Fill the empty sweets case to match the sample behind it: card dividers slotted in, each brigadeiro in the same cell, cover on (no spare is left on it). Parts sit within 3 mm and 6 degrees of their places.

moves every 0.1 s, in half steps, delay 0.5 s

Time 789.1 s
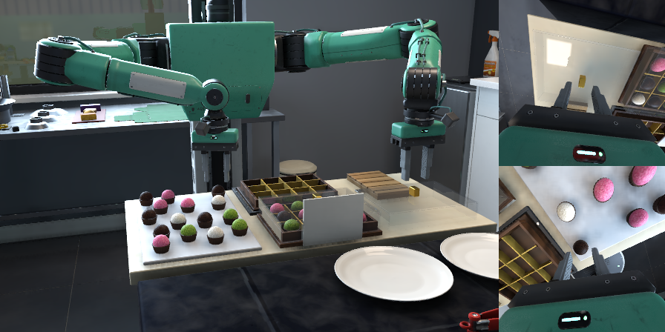C516 R476593556499600500400499510039e385516552 L592586529500600500403500475040e617510616

R499500501500500500497
hold
R499498501500500500497
hold
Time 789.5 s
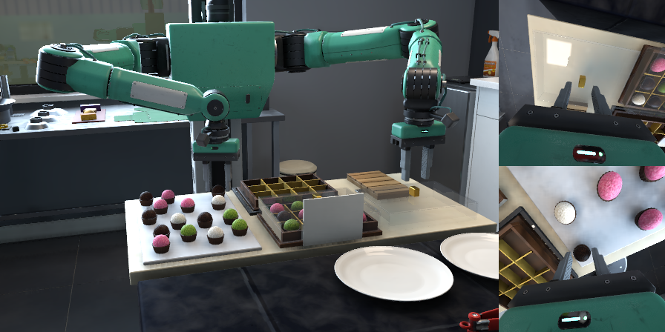C516 R477600556500600500401500511039e386520551 L592586529500600501403500475040e617510616

R499498501500500500497
hold
R499494501
R506480503
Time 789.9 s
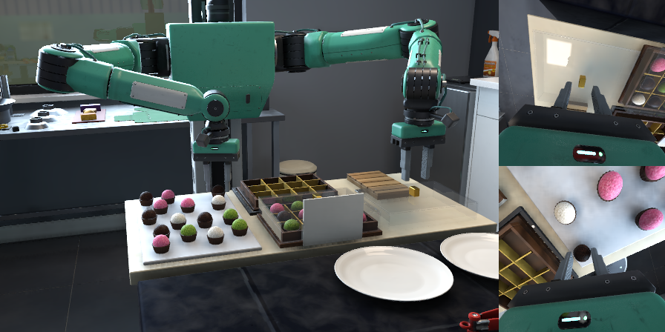C516 R477600556500600500401500511034e386520551 L592586529500600500403500475040e617510616

R521466504
R553462509e553478487
R582466512
R599476512 L501500501499500501500
